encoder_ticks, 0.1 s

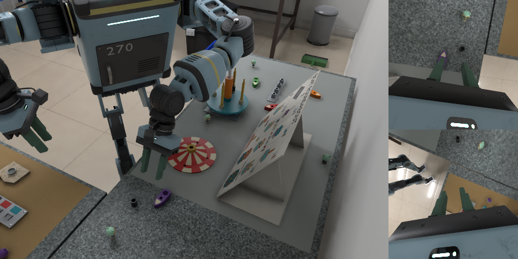R joints 136 72 -106 110 -73 81 -34, 457 -344 1030, 7 25 -97, 95 -33 -2, 30. L joints 113 4 -104 78 -97 51 22, 557 -109 905, 25 -38 -89, -83 -56 0, 40. Torso joints 434. Base. Camera 1101 -243 1549, -67 33 -66, 43 90 0
3593,2862,845,3298,1221,2969,1663,30,3336,2096,870,2932,941,2630,2299,40,434,0,0,2048

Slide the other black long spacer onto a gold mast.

3594,2863,845,3299,1221,2969,1664,30,3295,2008,866,2817,926,2606,2285,41,434,0,0,2048
